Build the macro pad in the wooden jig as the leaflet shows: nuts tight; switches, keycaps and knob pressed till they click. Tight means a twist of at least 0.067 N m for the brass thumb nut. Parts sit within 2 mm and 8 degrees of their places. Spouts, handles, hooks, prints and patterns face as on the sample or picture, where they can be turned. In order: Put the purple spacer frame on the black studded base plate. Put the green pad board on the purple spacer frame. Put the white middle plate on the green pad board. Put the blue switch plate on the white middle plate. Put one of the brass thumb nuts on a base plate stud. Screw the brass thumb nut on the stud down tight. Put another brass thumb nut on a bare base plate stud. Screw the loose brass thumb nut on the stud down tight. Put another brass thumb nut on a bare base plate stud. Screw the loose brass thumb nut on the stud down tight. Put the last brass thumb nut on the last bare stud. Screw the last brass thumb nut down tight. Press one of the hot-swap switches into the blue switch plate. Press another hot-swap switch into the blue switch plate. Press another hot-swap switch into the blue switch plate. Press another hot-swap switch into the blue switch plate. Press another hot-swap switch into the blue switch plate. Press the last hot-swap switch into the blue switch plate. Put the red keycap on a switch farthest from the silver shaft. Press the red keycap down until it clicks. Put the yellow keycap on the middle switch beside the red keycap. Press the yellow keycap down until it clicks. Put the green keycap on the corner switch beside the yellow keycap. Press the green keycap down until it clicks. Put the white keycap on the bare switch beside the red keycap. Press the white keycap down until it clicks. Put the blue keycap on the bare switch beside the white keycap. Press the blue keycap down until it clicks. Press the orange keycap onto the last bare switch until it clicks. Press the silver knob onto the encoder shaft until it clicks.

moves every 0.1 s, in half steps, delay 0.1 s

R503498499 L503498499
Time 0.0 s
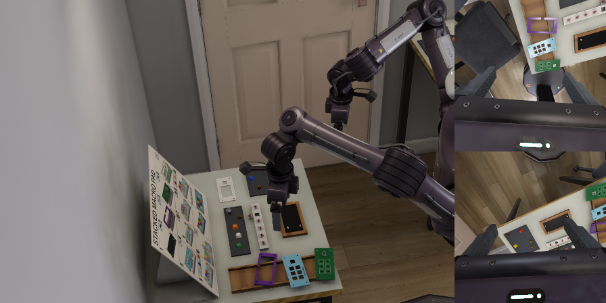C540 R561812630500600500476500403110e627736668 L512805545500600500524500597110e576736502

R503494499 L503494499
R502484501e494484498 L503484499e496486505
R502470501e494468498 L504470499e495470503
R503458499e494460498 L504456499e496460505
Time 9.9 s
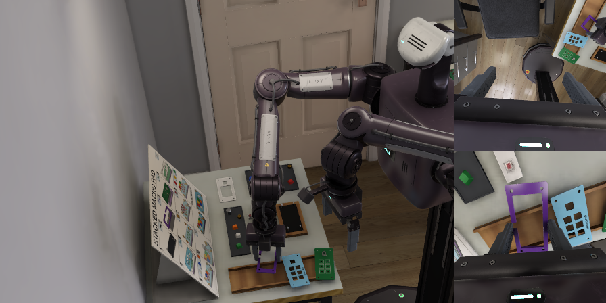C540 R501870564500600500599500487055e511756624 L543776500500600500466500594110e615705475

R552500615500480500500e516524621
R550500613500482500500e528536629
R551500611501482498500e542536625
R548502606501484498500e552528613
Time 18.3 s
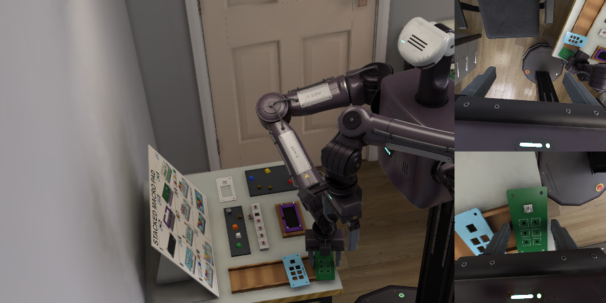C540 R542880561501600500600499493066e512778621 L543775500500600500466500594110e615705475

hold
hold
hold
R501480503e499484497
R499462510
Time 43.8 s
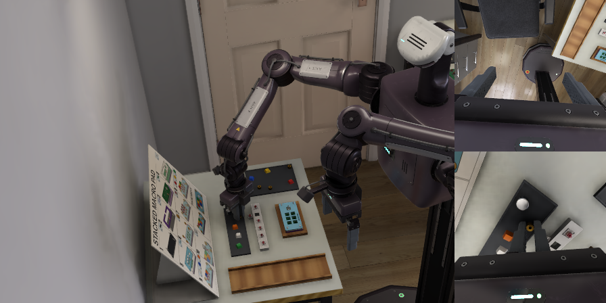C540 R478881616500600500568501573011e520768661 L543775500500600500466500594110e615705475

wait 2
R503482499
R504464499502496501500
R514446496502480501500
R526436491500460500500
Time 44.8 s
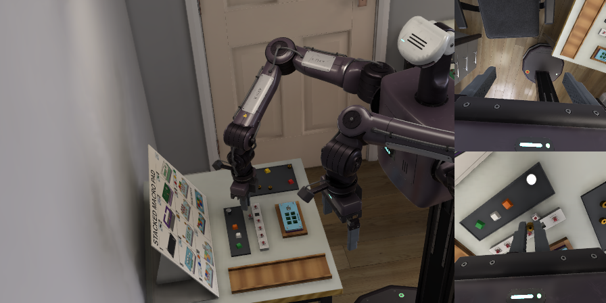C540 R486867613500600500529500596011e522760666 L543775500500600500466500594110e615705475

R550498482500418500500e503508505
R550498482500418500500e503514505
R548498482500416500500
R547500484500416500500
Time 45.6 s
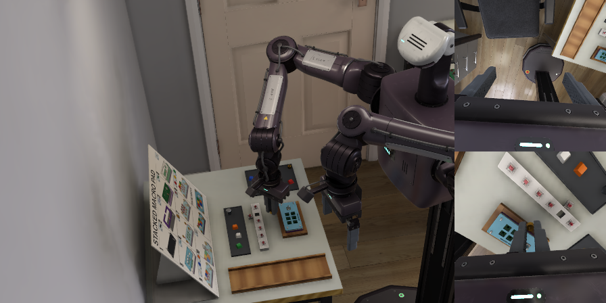C540 R507867606500600500416500554011e523760668 L543775500500600500466500594110e615705475

R549500484501416498500
R549498484501416498500
R547500484500416500500
R547502484500420500500e488494479
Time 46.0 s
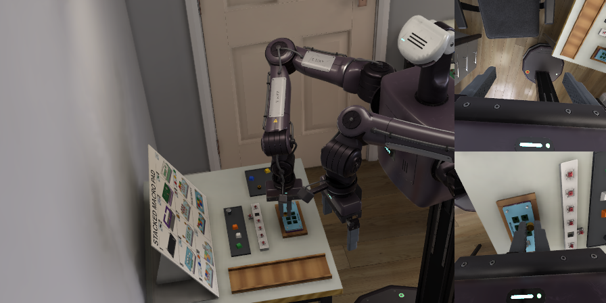C540 R517867602500600500400500492011e522761666 L543775500500600500466500594110e615705475

R543502484500430500500e487492475
R533506488500444500500
R521510494500466500500
R507512498e497514497
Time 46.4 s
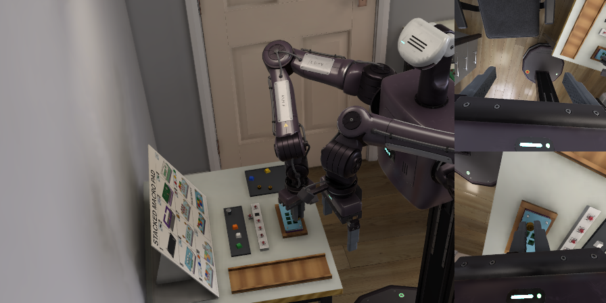C540 R526868599500600500419500442011e520760661 L543776500500600500466500594110e615706475

R502510501500498500500e501512503
Re498508499
hold
hold
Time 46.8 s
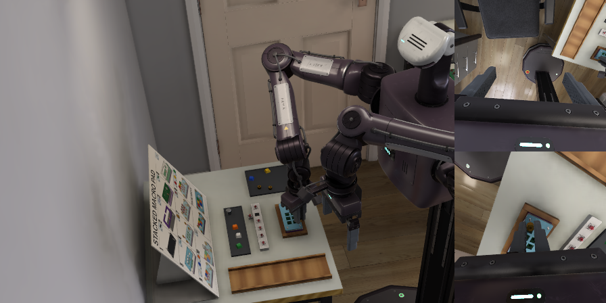C540 R527870598500600500423500437011e519763661 L543775500500600500467500594110e615705475

hold
hold
R502504501
R504510501
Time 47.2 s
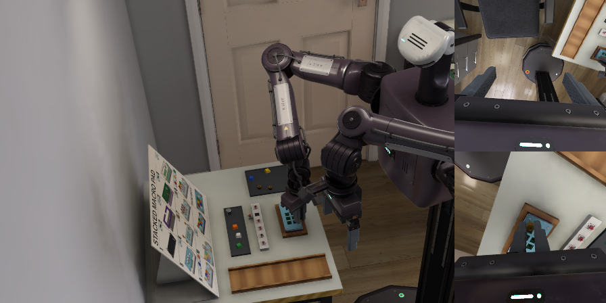C540 R527870598500600500422500437011e519763661 L543775500500600500466500594110e615705475

R504514501
R502514501
R502514501
R502512501
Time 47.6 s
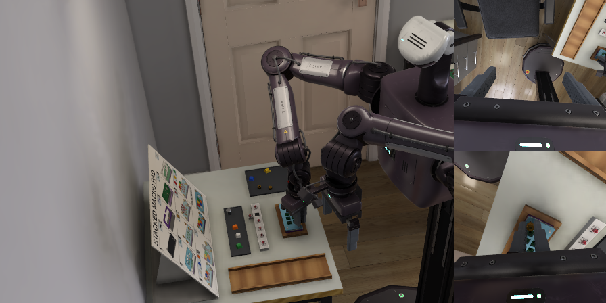C540 R527873598500600500422500437011e519764660 L543775500500600500466500594110e615705475

R503508499
R503506499
hold
hold
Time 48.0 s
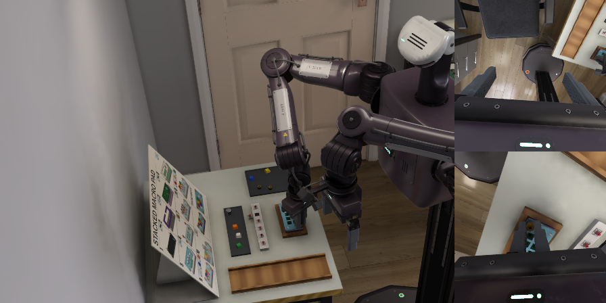C540 R527875598500600500422500437011e519766660 L543775500500600500466500594110e615705475

hold
R500500500498550499500
R500500500498598499500
R502500501500614500500e505516506
R502500501500616500500
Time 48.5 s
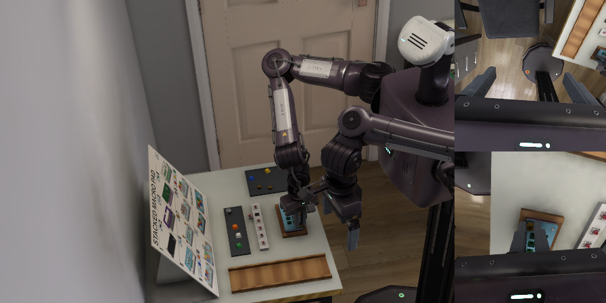C540 R527875598500600500405500469011e520767661 L543775500500600500466500594110e615705475

R502500501500616500500
R502500501500608500510e503512503
R504500501500568500505
hold
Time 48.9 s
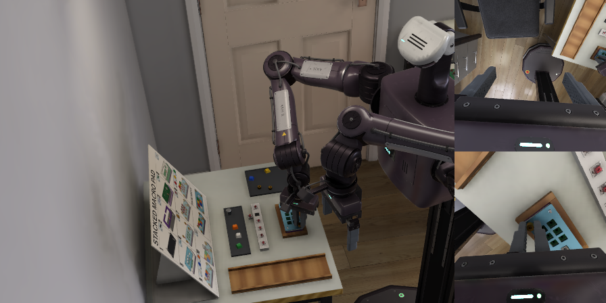C540 R527875598500600500415500553011e521770663 L543775500500600500466500594110e615705475

hold
R502500501
hold
hold
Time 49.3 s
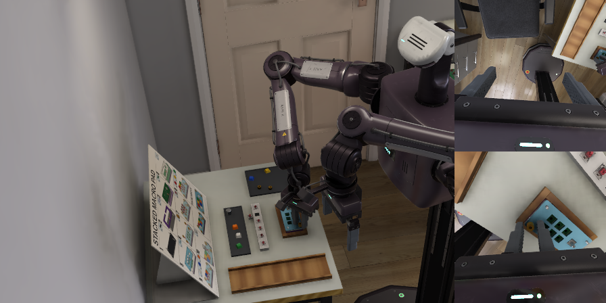C540 R527876598500600500421500561021e521771663 L543775500500600500466500594110e615705475

hold
hold
hold
R504498501
R509502511
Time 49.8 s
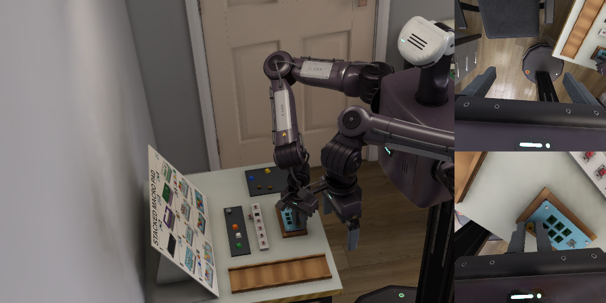C540 R527876598500600500421500561016e521771663 L543775500500600500466500594110e615705475

R515504519
R511502518
R499500508
R482500484
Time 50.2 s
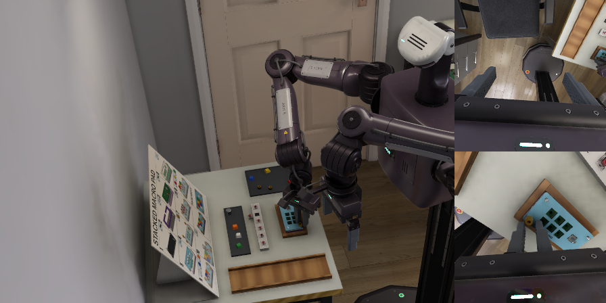C540 R529876601500600500421500561016e523771666 L543775500500600500466500594110e615705475

R472500464
R479500468
R498498487
R520498517
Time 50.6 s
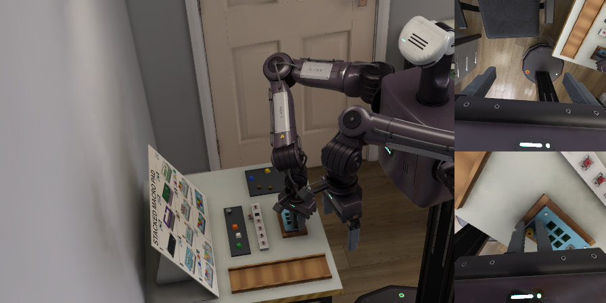C540 R524876596500600500421500561016e520771661 L543775500500600500466500594110e615705475

R532498538
R521498532
R501500511
R480500483
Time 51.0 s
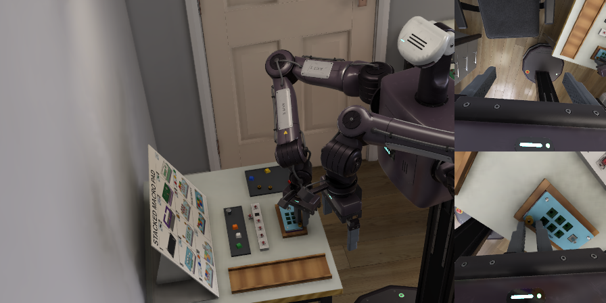C540 R529876601500600500421500561016e523771666 L543775500500600500466500594110e615705475

R470500463
R477498467
R497498489
R520498517e504492508
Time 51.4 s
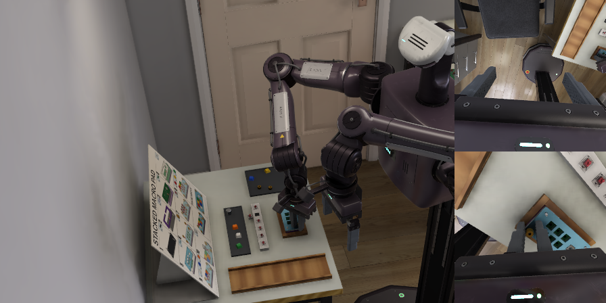C540 R525876597501600500421501561016e520772661 L543775500500600500466500594110e615705475

R535498536e514492528
R522498530
R500500513
R478500483
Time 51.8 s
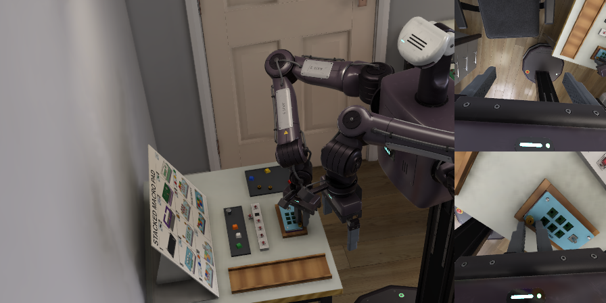C540 R529876601500600500421500561016e522771666 L543775500500600500466500594110e615705475

R470500463
R479498468
R497498489
R520498517
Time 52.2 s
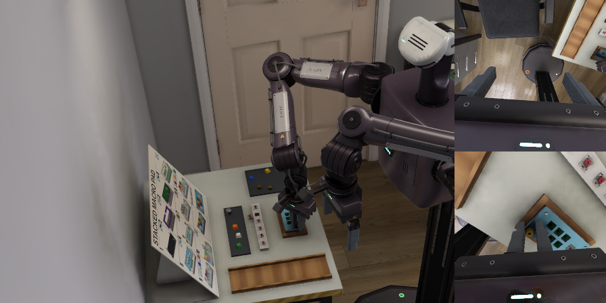C540 R525876596501600500421501561016e520771661 L543776500500600500466500594110e615705475

R533500536
R522500530
R500500513
R480500483
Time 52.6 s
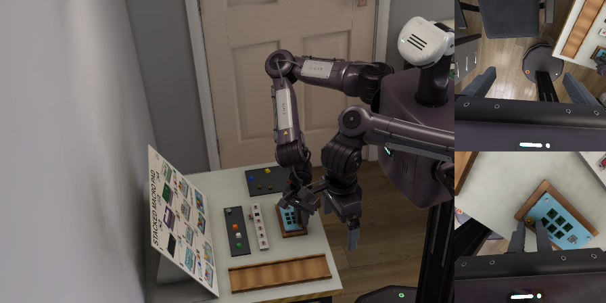C540 R529876601500600499421500561016e522771666 L543775500500600500466500594110e615705475

R472498464
R477498467
R498500487
R522500517
